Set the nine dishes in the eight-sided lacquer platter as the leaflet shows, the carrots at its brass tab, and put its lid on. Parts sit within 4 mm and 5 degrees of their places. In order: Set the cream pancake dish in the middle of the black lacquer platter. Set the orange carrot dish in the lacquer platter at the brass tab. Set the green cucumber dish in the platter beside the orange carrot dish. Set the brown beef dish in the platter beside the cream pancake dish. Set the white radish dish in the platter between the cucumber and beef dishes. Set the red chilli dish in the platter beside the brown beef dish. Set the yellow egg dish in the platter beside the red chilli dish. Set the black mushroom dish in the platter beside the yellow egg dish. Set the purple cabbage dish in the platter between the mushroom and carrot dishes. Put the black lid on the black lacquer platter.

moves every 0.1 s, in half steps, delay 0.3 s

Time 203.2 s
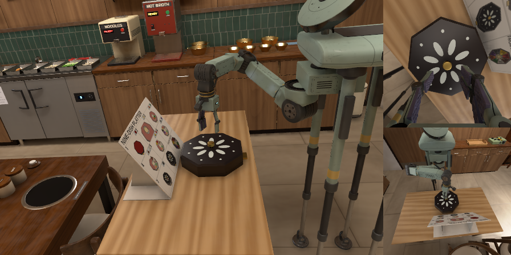C528 R506641518500600500417500556060e556595591

R500496500
hold
hold
hold
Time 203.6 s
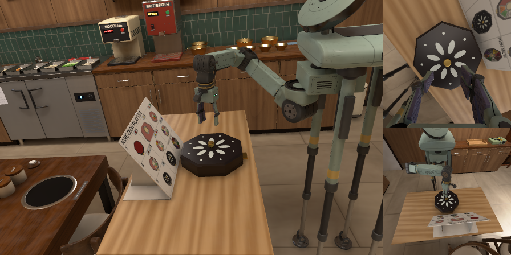C528 R506635517500600501417500556060e556593590

hold
hold
hold
hold
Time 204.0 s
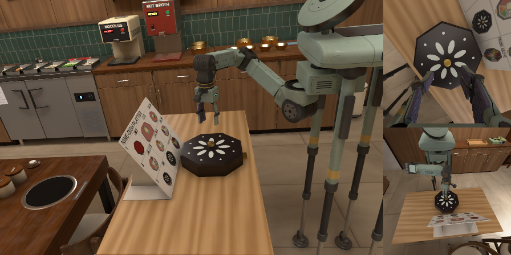C528 R506635517500600501417500556060e556593590

hold
hold
hold
hold
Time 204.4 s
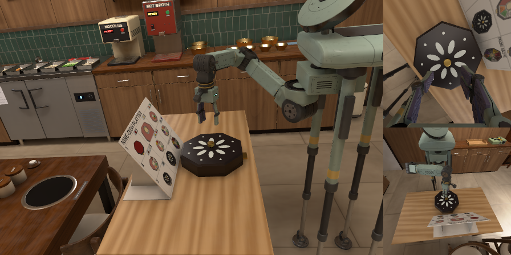C528 R506635517500600501417500556060e556593590

done
